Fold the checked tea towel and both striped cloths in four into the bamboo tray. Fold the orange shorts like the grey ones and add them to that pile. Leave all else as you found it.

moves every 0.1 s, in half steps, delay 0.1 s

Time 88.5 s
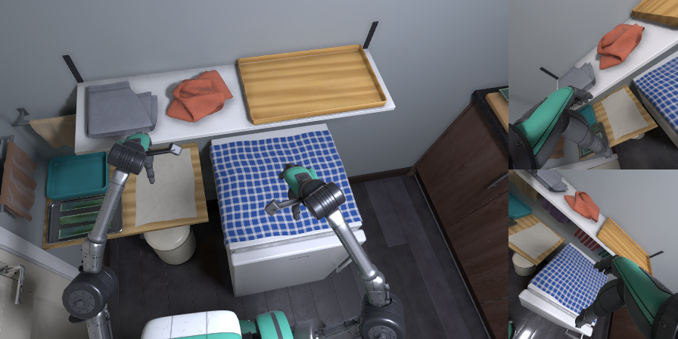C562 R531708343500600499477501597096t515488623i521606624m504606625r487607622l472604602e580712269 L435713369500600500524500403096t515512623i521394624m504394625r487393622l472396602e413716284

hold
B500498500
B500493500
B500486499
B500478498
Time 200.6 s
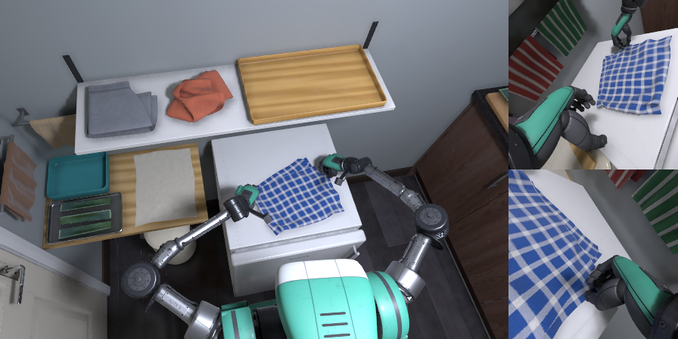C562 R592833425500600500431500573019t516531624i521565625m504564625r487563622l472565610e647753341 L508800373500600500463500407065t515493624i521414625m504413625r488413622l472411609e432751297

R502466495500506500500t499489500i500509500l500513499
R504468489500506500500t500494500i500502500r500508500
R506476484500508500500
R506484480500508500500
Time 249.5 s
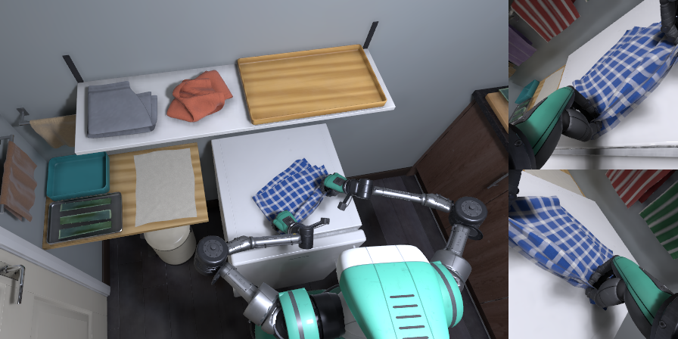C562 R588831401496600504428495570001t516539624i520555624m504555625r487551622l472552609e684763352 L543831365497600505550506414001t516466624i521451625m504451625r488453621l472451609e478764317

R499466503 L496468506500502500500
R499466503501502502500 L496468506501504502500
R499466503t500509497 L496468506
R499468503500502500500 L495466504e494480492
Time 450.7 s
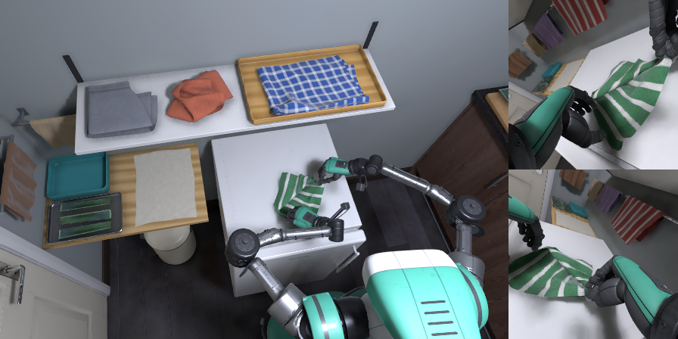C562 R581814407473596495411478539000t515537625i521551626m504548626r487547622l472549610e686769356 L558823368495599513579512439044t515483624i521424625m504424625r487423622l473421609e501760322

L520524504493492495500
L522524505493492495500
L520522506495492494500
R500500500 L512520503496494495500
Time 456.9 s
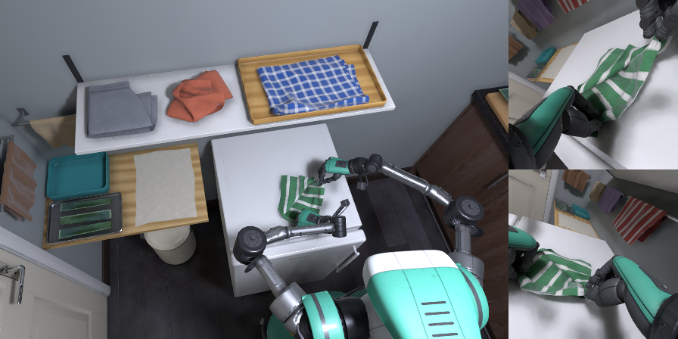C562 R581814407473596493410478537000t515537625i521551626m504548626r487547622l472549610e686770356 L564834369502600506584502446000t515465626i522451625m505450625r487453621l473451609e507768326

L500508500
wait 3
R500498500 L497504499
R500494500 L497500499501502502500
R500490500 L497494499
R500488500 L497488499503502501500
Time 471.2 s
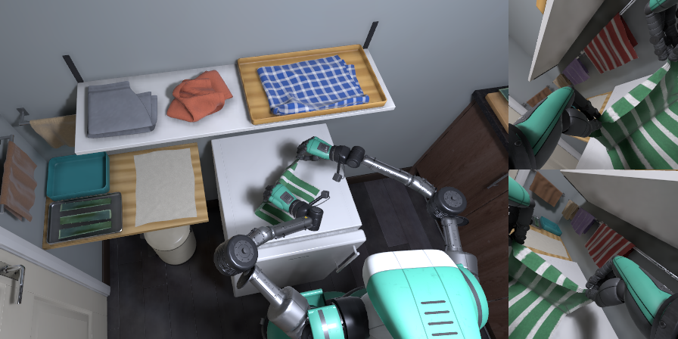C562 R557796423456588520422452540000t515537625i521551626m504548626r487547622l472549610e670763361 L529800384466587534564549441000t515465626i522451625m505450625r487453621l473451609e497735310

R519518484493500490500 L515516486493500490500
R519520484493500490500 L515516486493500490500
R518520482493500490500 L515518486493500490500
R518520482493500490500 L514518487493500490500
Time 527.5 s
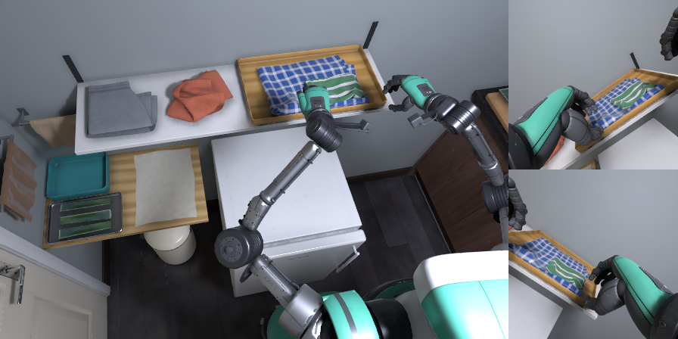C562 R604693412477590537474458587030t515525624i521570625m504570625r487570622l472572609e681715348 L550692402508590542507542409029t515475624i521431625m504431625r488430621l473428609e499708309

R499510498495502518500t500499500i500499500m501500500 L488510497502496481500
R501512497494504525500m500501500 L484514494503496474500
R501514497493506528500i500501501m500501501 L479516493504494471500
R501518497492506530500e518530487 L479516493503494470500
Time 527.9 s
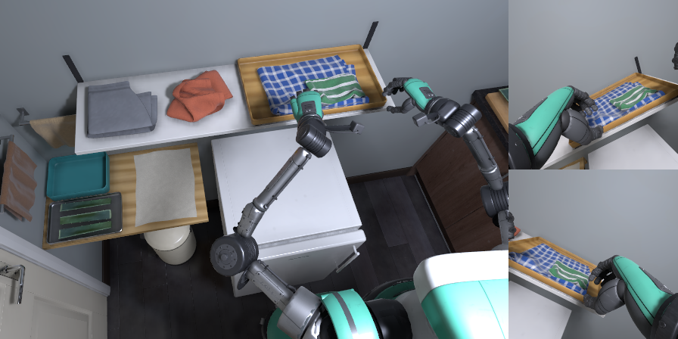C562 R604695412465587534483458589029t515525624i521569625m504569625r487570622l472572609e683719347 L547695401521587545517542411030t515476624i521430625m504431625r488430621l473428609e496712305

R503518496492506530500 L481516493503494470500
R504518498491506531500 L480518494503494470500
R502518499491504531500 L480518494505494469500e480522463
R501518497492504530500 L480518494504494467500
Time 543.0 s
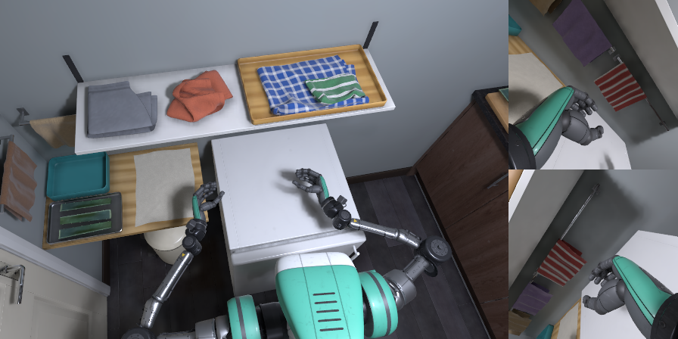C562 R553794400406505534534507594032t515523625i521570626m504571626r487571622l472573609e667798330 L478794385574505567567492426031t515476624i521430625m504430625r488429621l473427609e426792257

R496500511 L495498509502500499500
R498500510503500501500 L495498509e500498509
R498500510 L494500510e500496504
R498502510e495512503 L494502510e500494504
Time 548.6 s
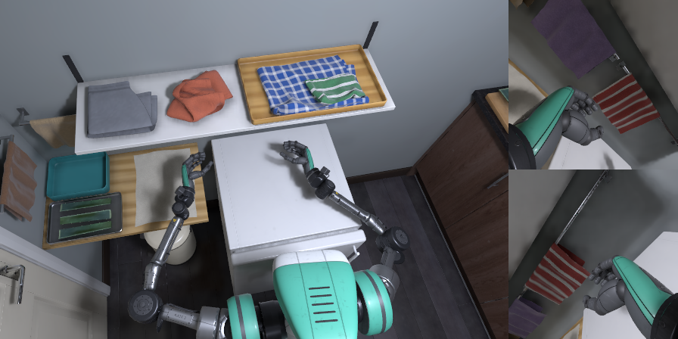C562 R542798432406501534534500594032t515523624i521570626m504571626r487571622l472573609e645823347 L466795417575502566566498425031t515477624i521430625m504430625r488429621l473427609e427795285

R497490512 L497490512
R499484503e488492497 L500482504e504482509
R496510506e487490491 L499516507500498500500e507472510
R495496513e482440462 L497494512
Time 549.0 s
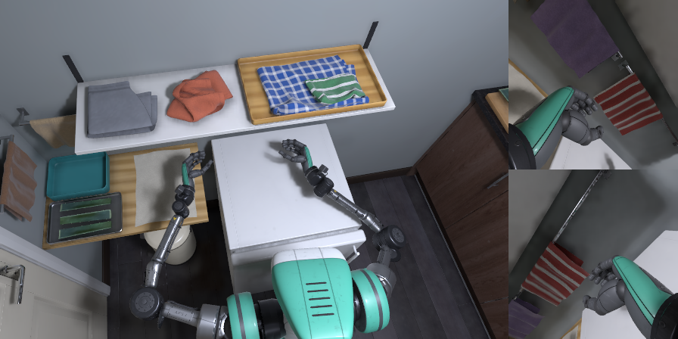C562 R541796435406500534534500594032t515523624i521570626m504571626r487571622l472573609e643825350 L465794420575501566566499425031t515477624i521430625m504430625r488429621l473427609e427797288

R496512511e486488489 L496514511e509470509
R497506512e479504488 L497508512e510470511
R494504512e480500490 L497504512e510468511
R496498511 L499504512
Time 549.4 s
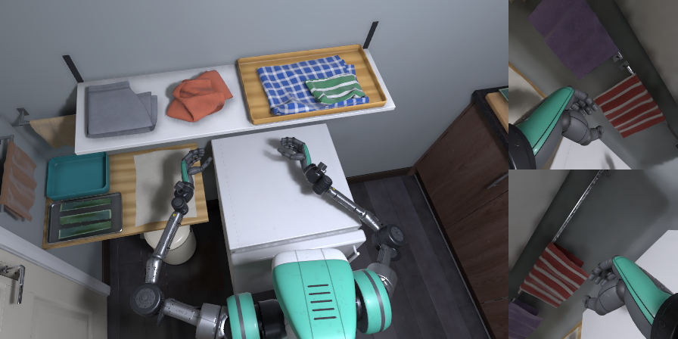C562 R540798437406500534534500594032t515523624i521570626m504571626r487571622l472573609e642824350 L464795422575503566566498425031t515477624i521430625m504430625r488429621l473427609e428796289

R498500510 L498504510
R495506513e479460470 L497510512e529554506
R494490512e477440462 L497490512e533524504
R500490504e468458453 L500488504e534518506
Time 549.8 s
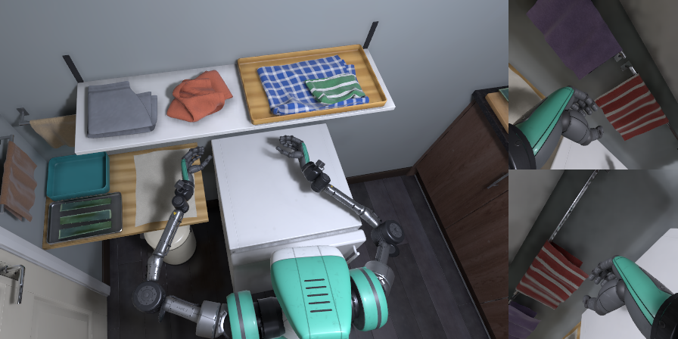C562 R539799440406500534534500594032t515523624i521570626m504571626r487571622l472573609e642824354 L464796426575500566566499425031t515477624i521430625m504430625r488429621l473427609e428801292

R498506505e460484455 L498504505e534526506
R495504513e460482455 L497506512e532524507
R495504513e459482457 L498506514e532522507
R495502509e459482457 L499502512502500499500e532518507
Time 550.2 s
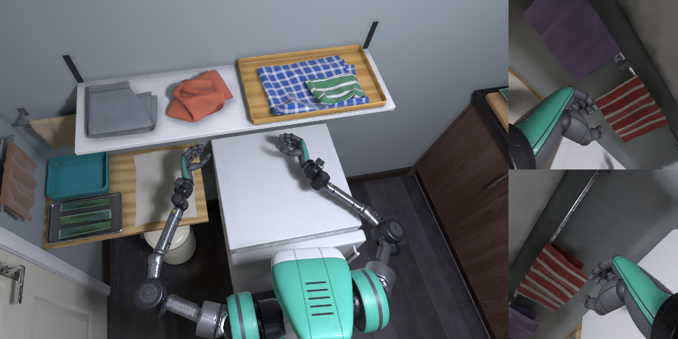C562 R538799442406500534534500594032t515523624i521570626m504571626r487571622l472573609e641821354 L463796427575501566566499425031t515477624i521430625m504430625r488429621l473427609e428799294

R497500508e459482457 L498498510e532516507
R496500511e459480457 L498500510e532516507
R496502511e460480459 L499504512e532516507
R496502511e460482459 L499504512e532514507
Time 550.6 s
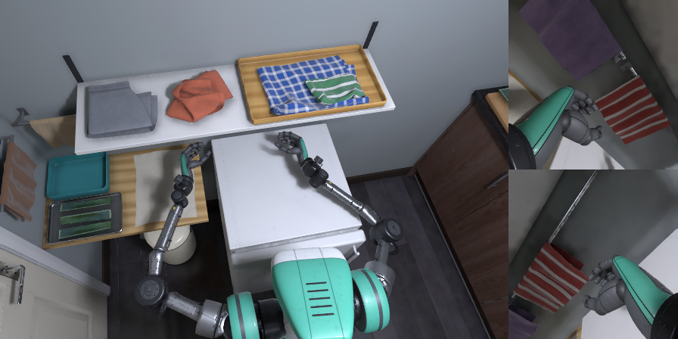C562 R538799444406500534534500594032t515523624i521570626m504571626r487571622l472573609e639820355 L463796430575501566566499425031t515477624i521430625m504430625r488429621l473427609e429799296

R495500509e460482459 L498502510e529512506
R498500510e460480459 L498500510e529510506
R498500510e461480461 L498502510e530510508
R496502511e461480461 L498504510e530508508
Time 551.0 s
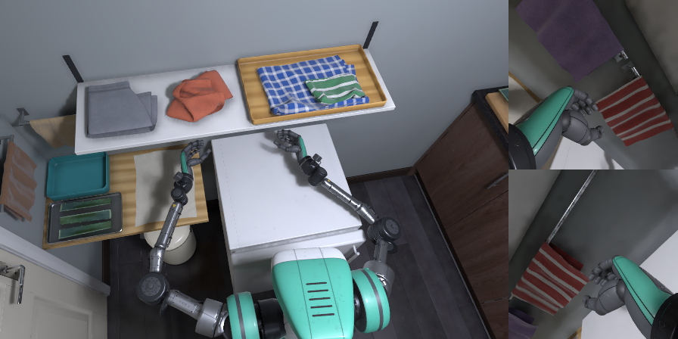C562 R537799447406500534534500594032t515523624i521570626m504571626r487571622l472573609e637820356 L463796432575501566566499425031t515477624i521430625m504430625r488429621l473427609e430798298

R495502509e459480462 L499504512e530506508
R495502509e459482462 L499502512e530504508
R498502510e459482462 L498500510e530502508
R498502510e460480464 L500502509e530502508
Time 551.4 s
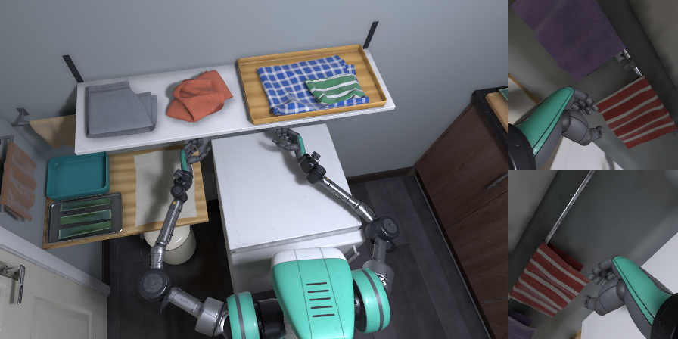C562 R535800449406500534534500594032t515523624i521570626m504571626r487571622l472573609e635819357 L462797435575502566566498425031t515477624i521430625m504430625r488429621l473427609e431797301

R495500509e460480464 L500502509e530500508
R495500509e460480464 L500504509e529500508
R496500511e460480464 L498502510e530496508
R498500510e460478464 L499502512e531494509
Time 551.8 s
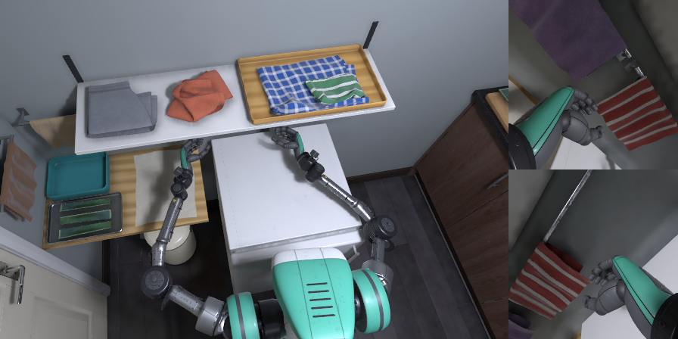C562 R534800452406500534534500594032t515523624i521570626m504571626r487571622l472573609e633819358 L462797437575502566566498425031t515477624i521430625m504430625r488429621l473427609e433797303

R497500508e460478464 L501502511e531490509
R497500508e460478464 L498502510e530488508
R495500509e458480465 L498504510e531486509
R498502510e458480463 L498504510e531484509
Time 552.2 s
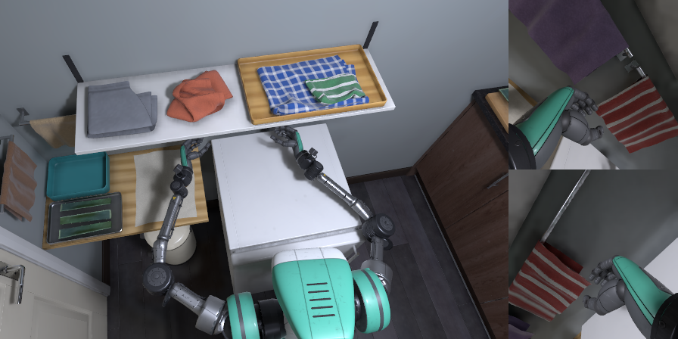C562 R534800453406500534534500594032t515523624i521570626m504571626r487571622l472573609e631818358 L462797440575502566566498425031t515477624i521430625m504430625r488429621l473427609e434797305

R497502508e458480463 L500504509e531482509
R497502508e458478463 L500502509e531480509
R496496506e459476466 L498500510e530488512
R497512508e473500486 L495524513e523470520
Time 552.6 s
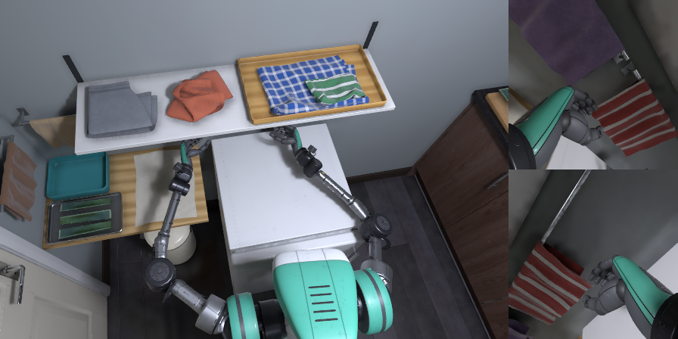C562 R533799455406500534534500594032t515523624i521570626m504571626r487571622l472573609e628817357 L462796441575499566566500425031t515477624i521430625m504430625r488429621l473427609e436791307

R495508513e472488484 L495512518e527456520
R496498511e478482491 L498498514e524464517
R496504506e485492501 L499504507e513492514
R496508511e489500505 L498508510e508506512
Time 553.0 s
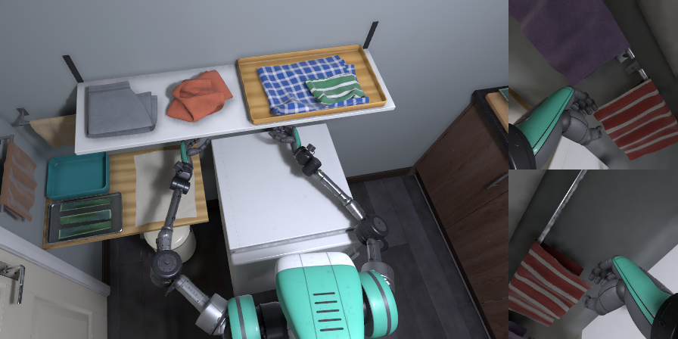C562 R532801457406500534534500594032t515523624i521570626m504571626r487571622l472573609e623814355 L461798444575499566566500425031t515477624i521430625m504430625r488429621l473427609e441784311

R494500514e489496505 L498500514e508500512
R494496512e489494505 L500498513e510498511
R497496508e488494503 L501496511e511500513
R497498508e488496503 L500498509e510500511
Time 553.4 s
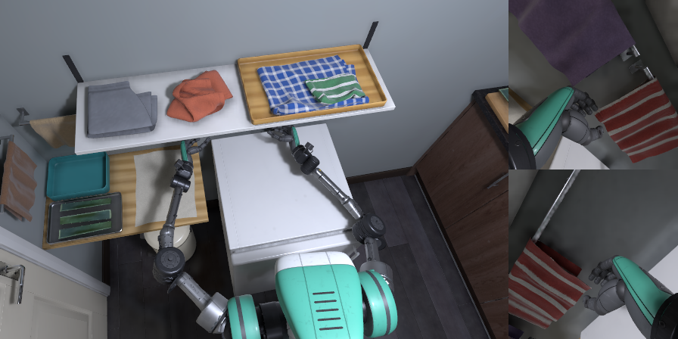C562 R531802460406500534534500594032t515523624i521570626m504571626r487571622l472573609e620814356 L461799447575500566566500425031t515477624i521430625m504430625r488429621l473427609e443785314

R495498509e488494503 L501500511e510500511
R496500511e488494503 L499502512e511500513
R496500511e488494503 L499500512e511500513
R496500506e492496502 L501498506e508500507
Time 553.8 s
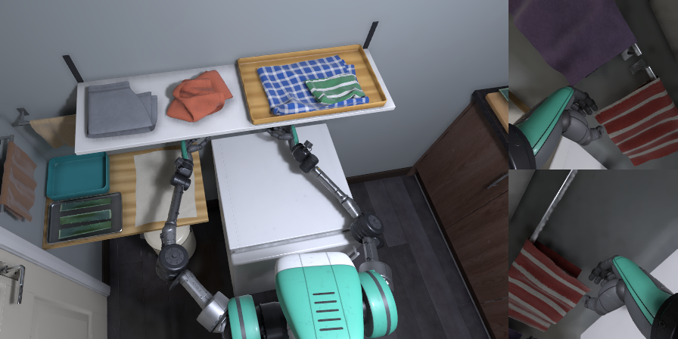C562 R530802462406500534534500594032t515523624i521570626m504571626r487571622l472573609e618813357 L461799449575500566566500425031t515477624i521430625m504430625r488429621l473427609e445785317

Re496500502 Le504500503
Le500500500
Le500500500
hold
hold
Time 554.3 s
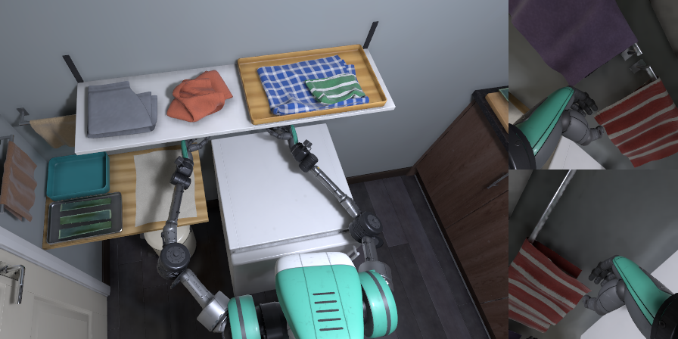C562 R529802463406500534534500594032t515523624i521570626m504571626r487571622l472573609e617812357 L461799450575500566566500425031t515477624i521430625m504430625r488429621l473427609e446785317

L502500490e494492492
L504498480e484492481
L505494469
L509496458
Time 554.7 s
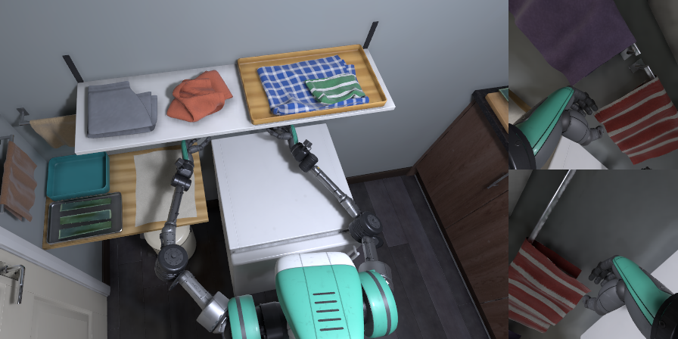C562 R530802463406500534534500594032t515523624i521570626m504571626r487571622l472573609e617812357 L462799447575500566566500425031t515477624i521430625m504430625r488429621l473427609e445784316

L511496446e461494448
L516494437e463484447
L519492433e468472442
L519492433e475466448
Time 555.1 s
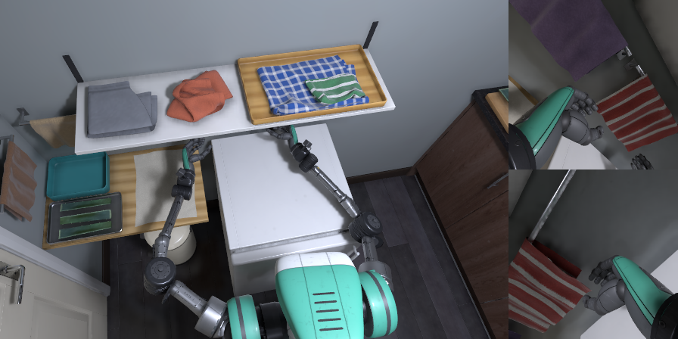C562 R529802463406500534534500594032t515523624i521570626m504571626r487571622l472573609e617812357 L464798436575500567567499425031t515477624i521430625m504430625r488429621l473427609e437783306

L517494434e479462448
L517496434e481470451
L517496434
L516494432
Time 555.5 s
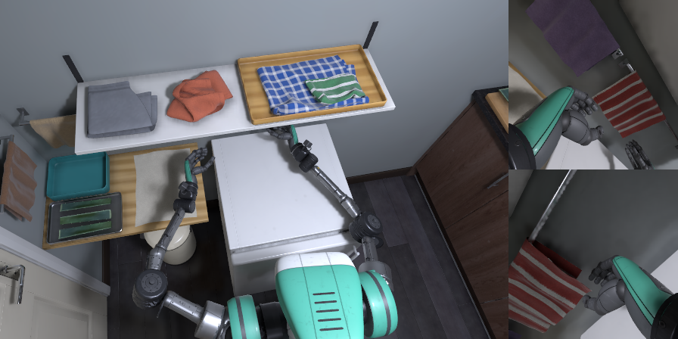C562 R530802463406500534534500594032t515523624i521570626m504571626r487571622l472573609e617812357 L467797422574500567567499426031t515477624i521430625m504430625r488429621l473427609e433776295

L516494432
L517494434
L517494434
L515494435
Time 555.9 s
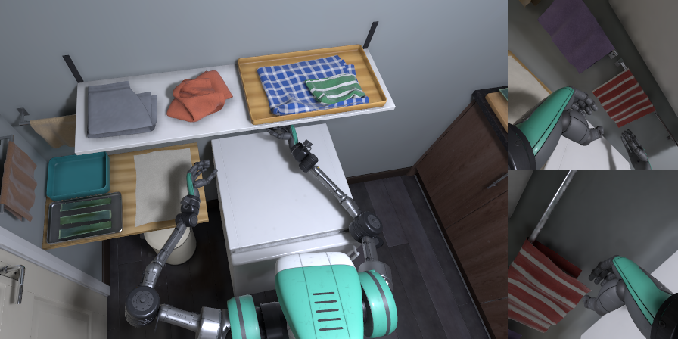C562 R530802463406500534534500594032t515523624i521570626m504571626r487571622l472573609e617812357 L471796408574500567567500426031t515477624i521430625m504430625r488429621l473427609e429776283

L515496435
L515496435
L514494442
L512494452
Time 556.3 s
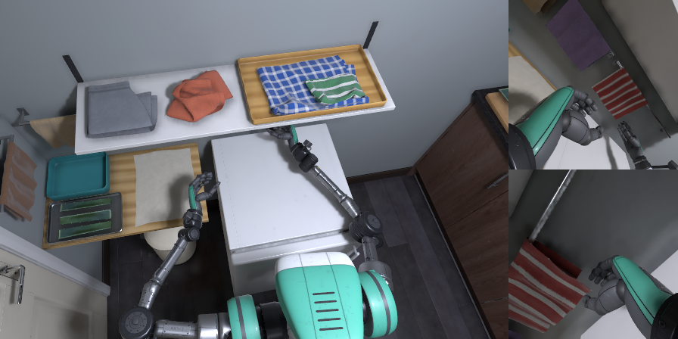C562 R530802463406500534534500594032t515523624i521570626m504571626r487571622l472573609e617812357 L473796395574500567567500426031t515477624i521430625m504430625r488429621l473427609e426781269

L509496464
L506498475
L505498487
L502498495
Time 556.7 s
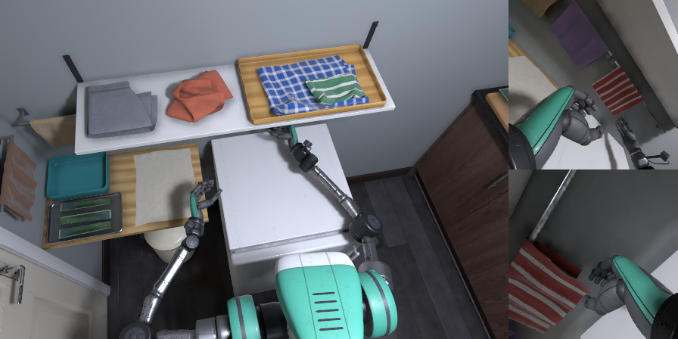C562 R530802463406500534534500594032t515523624i521570626m504571626r487571622l472573609e617812357 L475795388575500567567500425031t515477624i521430625m504430625r488429621l473427609e426790260

hold
hold
hold
L495502504498498501500
L489506514
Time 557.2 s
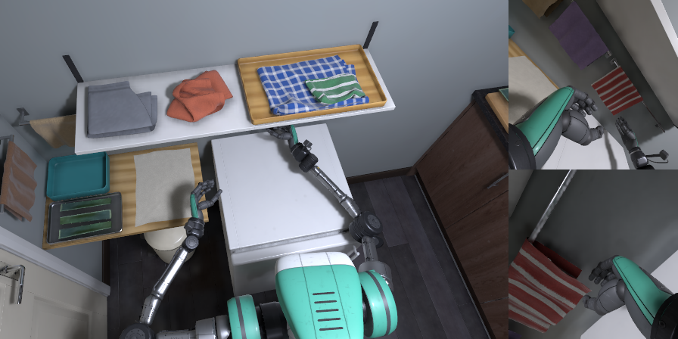C562 R530802463406500534534500594032t515523624i521570626m504571626r487571622l472573609e617812357 L475795388574500567567500426031t515477624i521430625m504430625r488429621l473427609e426790260

L479512526496494500500
L470516539496492500500
L467514547497492499500
L472508553500496500500e508436558
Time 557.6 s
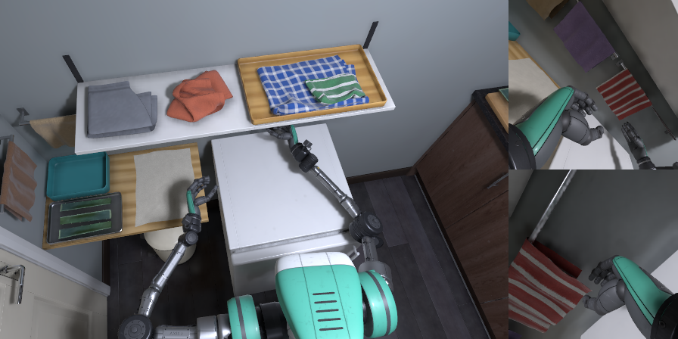C562 R530802463406500534534500594032t515523624i521570626m504571626r487571622l472573609e617812357 L470798394572502570570498428031t515477624i521430625m504430625r488429621l473427609e426784264

L480502554e514436566
L490496549503502501500e519438562
L500496542504506500500e521448557
L505494533504506498500e520464550
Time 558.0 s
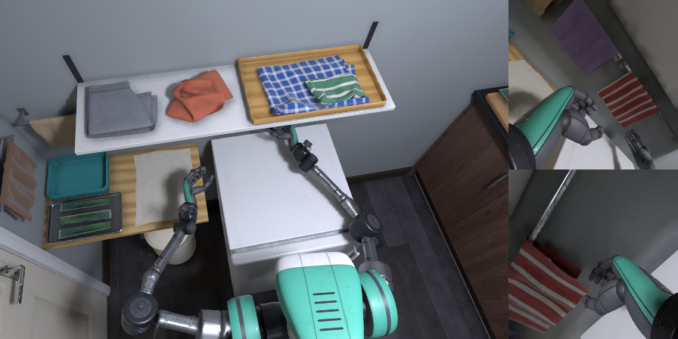C562 R530802463406500534534500594032t515523624i521570626m504571626r487571622l472573609e617812357 L467798405572501569569499428031t515477624i521430625m504430625r488429621l473427609e428772277

L507496523502506499500e514478533
L503498512e509486518
hold
hold
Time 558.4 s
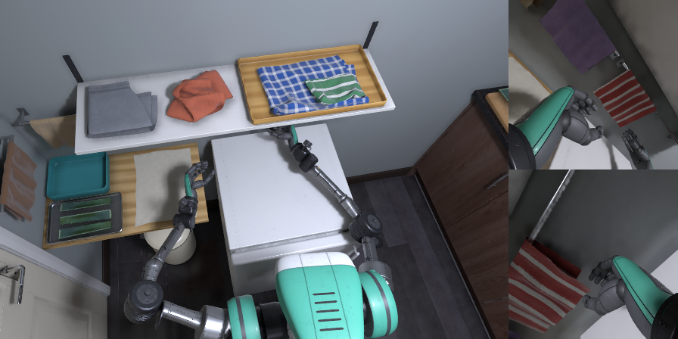C562 R530802463406500534534500594032t515523624i521570626m504571626r487571622l472573609e617812357 L468798409575500566566500425031t515477624i521430625m504430625r488429621l473427609e432766285

hold
hold
hold
L504500500e496510495
Le490528494
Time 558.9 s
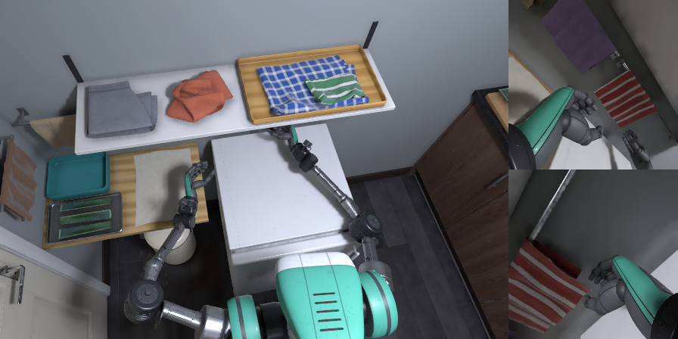C562 R530802463406500534534500594032t515523624i521570626m504571626r487571622l472573609e617812357 L468798409575500567567500425031t515477624i521430625m504430625r488429621l473427609e432766285

L504502500e486540489
L497498499e485540483
L494496496e488536484
L494496496e493522490
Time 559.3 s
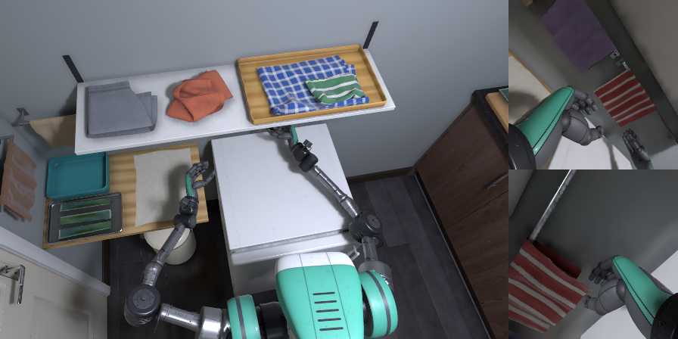C562 R530802463406500534534500594032t515523624i521570626m504571626r487571622l472573609e617812357 L468798409575500567567500425031t515477624i521430625m504430625r488429621l473427609e429773283

hold
hold
L500500500
hold
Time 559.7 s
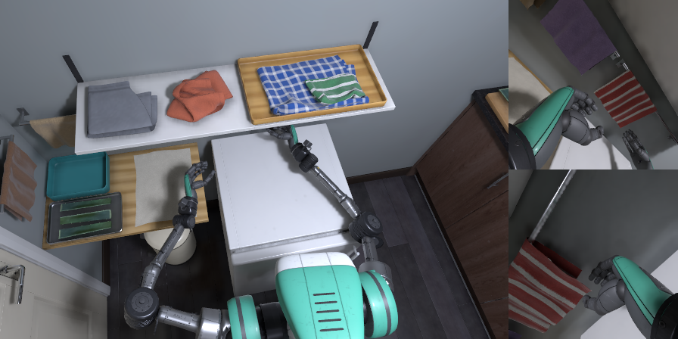C562 R530802463406500534534500594032t515523624i521570626m504571626r487571622l472573609e617812357 L468798409575500567567500425031t515477624i521430625m504430625r488429621l473427609e428776281

L501498497
L499496489497500499500
L498494481495500498500
L498490472493500499500
L498488463493500499500
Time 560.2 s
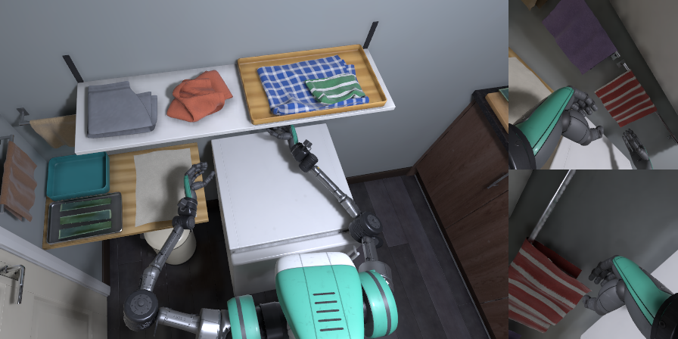C562 R530802463406500534534500594032t515523624i521570626m504571626r487571622l472573609e617812357 L467797407574501567567498426031t515477624i521430625m504430625r488429621l473427609e428776279

L495484453490500498500
L496484451488500497500
L500484453488502497500
L501486455488502499500
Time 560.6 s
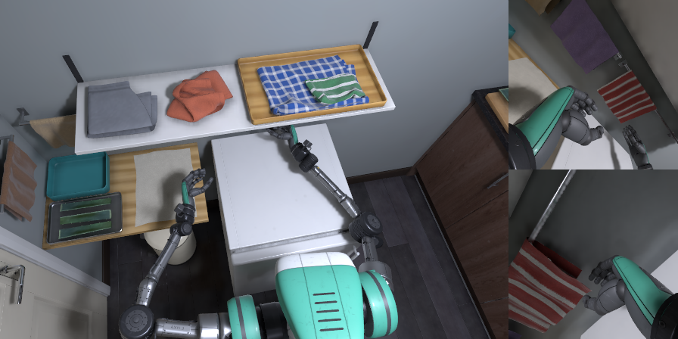C562 R529802463406500534534500594032t515523624i521570626m504571626r487571622l472573609e617812357 L466795398574505567567492426031t515477624i521430625m504430625r488429621l473427609e427776269

L500484453490502498500
L496482451488502499500
L494482447488500497500
L492482446486500498500
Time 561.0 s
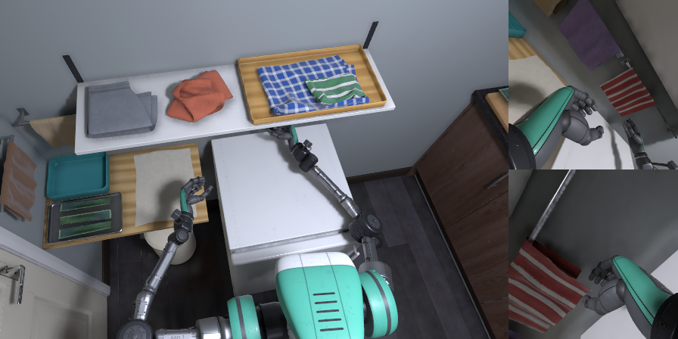C562 R530802463406500534534500594032t515523624i521570626m504571626r487571622l472573609e617812357 L466792389575509566566485426031t515477624i521430625m504430625r488429621l473427609e429770259

L492482446486500498500
L493482448488500499500
L494482447488500499500
L494484447488500497500e528484444
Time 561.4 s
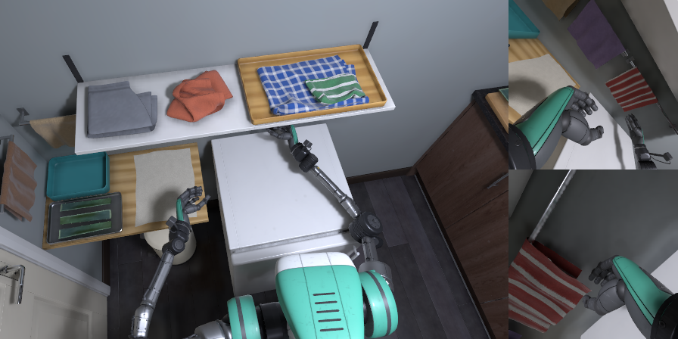C562 R530802463406500534534500594032t515523624i521570626m504571626r487571622l472573609e617812357 L465789377575514565566477429031t515477624i521430625m504430625r488429621l473427609e434760247

L494486452488502497500e524498448
L494488461488500499500e518506458
L497490470493502499500e514506469
L497492479496500500500e509506478
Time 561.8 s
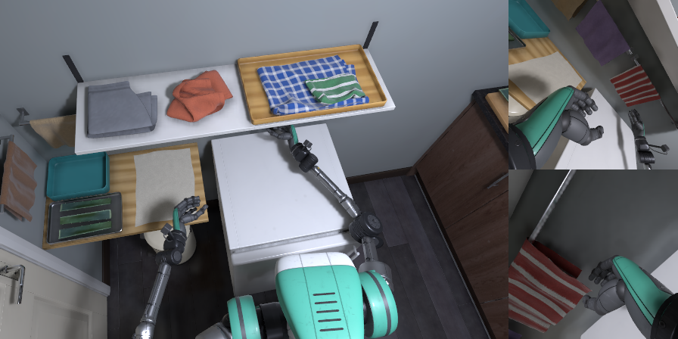C562 R530802463406500534534500594032t515523624i521570626m504571626r487571622l472573609e617812357 L463786367575518564566469431031t515477624i521430625m504430625r488429621l473427609e440758236

L499496489e506506488
L500496496e502502495
hold
hold
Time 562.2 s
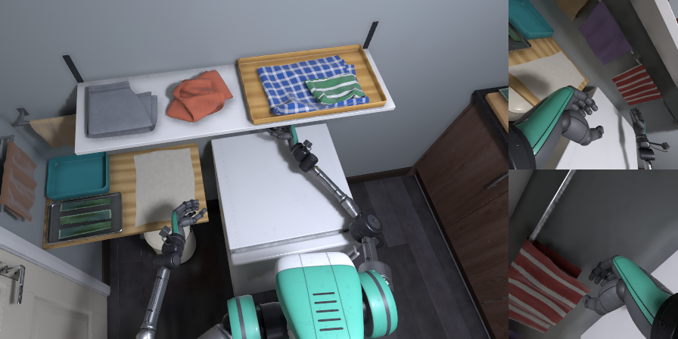C562 R530802463406500534534500594032t515523624i521570626m504571626r487571622l472573609e617812357 L463785364575519563566468432031t515477624i521430625m504430625r488429621l473427609e441759233

L503504510
L502508523504500500500
L505512538509500500500
L506514548512500501500
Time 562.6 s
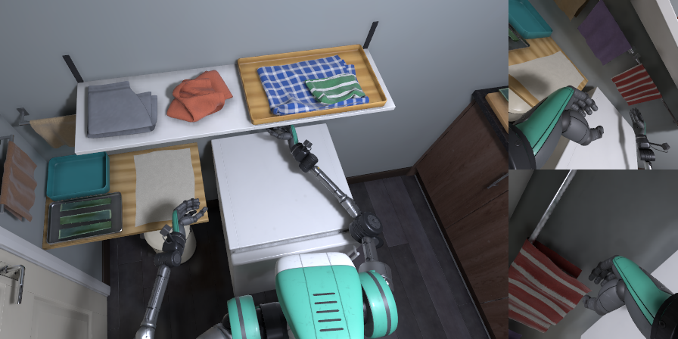C562 R530802463406500534534500594032t515523624i521570626m504571626r487571622l472573609e617812357 L463786366575519563566469431031t515477624i521430625m504430625r488429621l473427609e440759235

L505518562512500503500
L505522571515500504500
L505524575518500505500
L505522575518500505500
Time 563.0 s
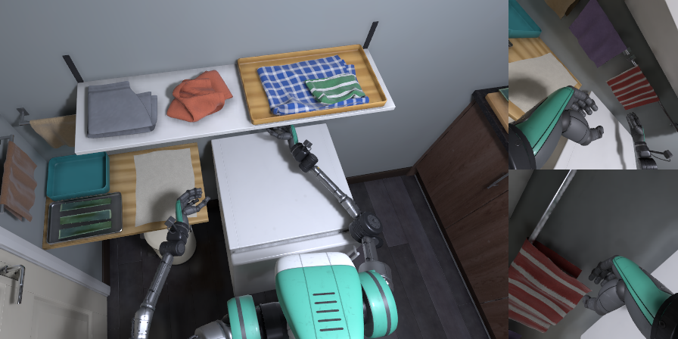C562 R530802463406500534534500594032t515523624i521570626m504571626r487571622l472573609e617812357 L465789379575514564566476428031t515477624i521430625m504430625r488429621l473427609e434760249

L504518572517498503500e481522580
L502516568517498503500e485530574
L500514564517498503500
L496516564517498503500
